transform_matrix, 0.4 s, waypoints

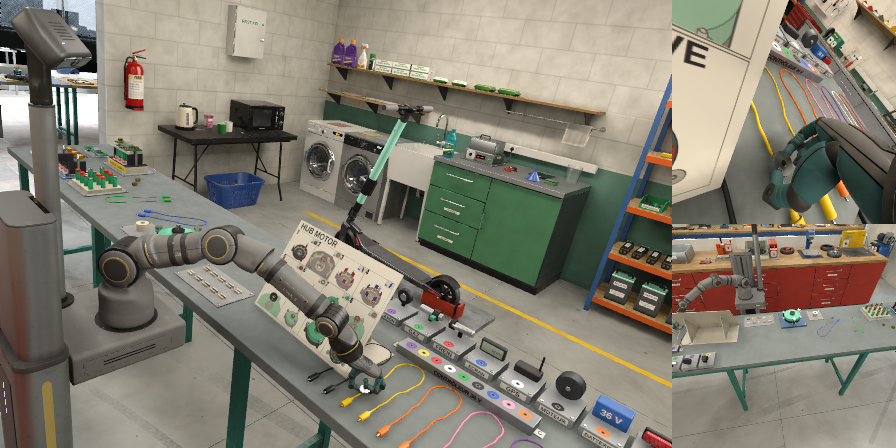R 407 -538 5, 1 0 -100, 56 -83 0, 12, tips 14 22 91, 15 55 91, 6 37 58. Base. Camera -396 -1057 773, 71 62 -34, 69 -71 15
matrix: 0.832 0.555 0.006 0.407 0.555 -0.832 0.000 -0.538 0.005 0.004 -1.000 0.005; gripper: 0.012; thumb: 0.014 0.022 0.091; index: 0.015 0.055 0.091; middle: 0.006 0.037 0.058
base: 0.000 0.000 0.000

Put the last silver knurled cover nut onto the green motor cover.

matrix: 0.832 0.555 0.007 0.407 0.555 -0.832 -0.001 -0.538 0.005 0.004 -1.000 0.079; gripper: 0.000; thumb: 0.014 0.028 0.088; index: 0.015 0.048 0.088; middle: 0.006 0.038 0.053
